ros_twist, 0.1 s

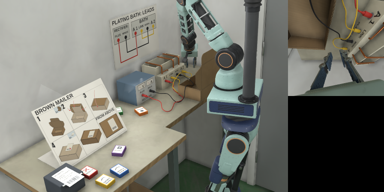R 344 -431 135, 14 -57 -81, 98 21 2, 32. Base. Camera -263 1684 993, 37 -82 -43, -93 -37 -8

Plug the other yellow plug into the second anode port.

twist: {linear: {x: -0.034, y: 0.045, z: -0.010}, angular: {x: -0.09, y: 0.02, z: -0.67}}
gripper: {position: 0.032}
cmd_vel: {linear: {x: 0.000, y: 0.000}, angular: {z: 0.00}}
